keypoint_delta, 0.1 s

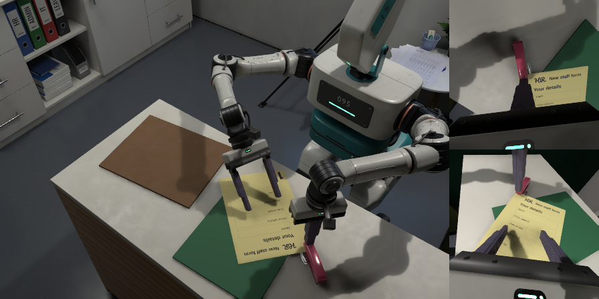R 96 988 727, 33 71 -63, -88 0 -47, 90. L 212 981 590, -1 100 -1, -98 -2 -19, 0. Base. Camera 1026, -1 73 69, 100 1 0

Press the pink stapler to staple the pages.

R499501498500501501500501501 L498528498504500504504500504 B500500500
